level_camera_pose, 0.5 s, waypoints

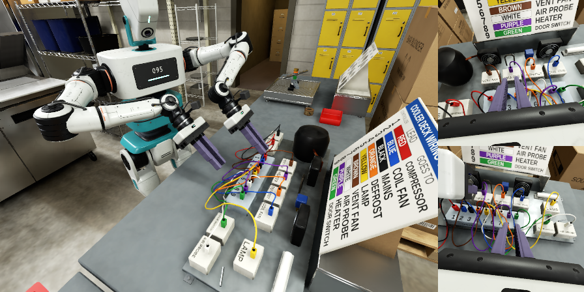R -12 445 562, 63 69 -35, -48 0 -88, 18. L 148 437 632, 61 72 -33, -47 0 -88, 18. Base. Camera 599, -2 55 83, 100 3 0
R497611391563569465452500412018 L537609408561572467453500412018 B500500500

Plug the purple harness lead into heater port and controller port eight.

R485607389563570466452501412058 L520590422561573468453500412060
